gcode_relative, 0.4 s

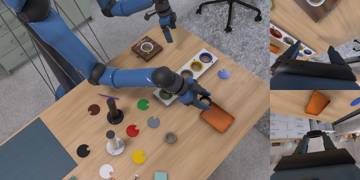R 718 -280 195, 78 6 -62, -8 100 0, 49. L 524 117 121, 33 -8 -94, 1 100 -8, 94. Base. Camera 599 -768 1059, -17 48 -86, 97 23 -6

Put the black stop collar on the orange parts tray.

T1 G91 G1 X61.1 Y23.1 Z-66.0 A-0.2 B0.0 C1.0 S39.5
